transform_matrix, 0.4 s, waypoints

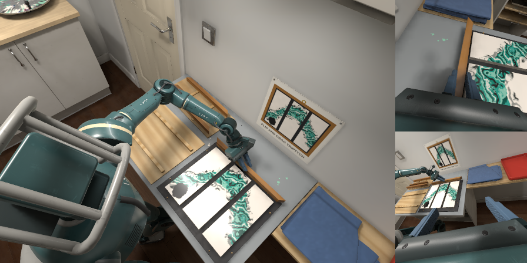R 323 -359 306, 57 67 -48, 71 -69 -12, 110. L 555 195 60, 36 -56 -75, -85 -53 -1, 19. Base. Camera 284 -185 958, 8 55 -83, 99 -15 -1
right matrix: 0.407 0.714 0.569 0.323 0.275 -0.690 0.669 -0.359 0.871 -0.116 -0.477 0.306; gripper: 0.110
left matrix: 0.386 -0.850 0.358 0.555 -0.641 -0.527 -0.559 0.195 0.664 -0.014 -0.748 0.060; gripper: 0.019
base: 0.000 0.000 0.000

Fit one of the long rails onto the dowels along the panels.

right matrix: 0.407 0.714 0.569 0.323 0.275 -0.690 0.669 -0.359 0.871 -0.115 -0.477 0.306
left matrix: 0.386 -0.850 0.359 0.554 -0.640 -0.527 -0.559 0.195 0.664 -0.014 -0.748 0.055; gripper: 0.000
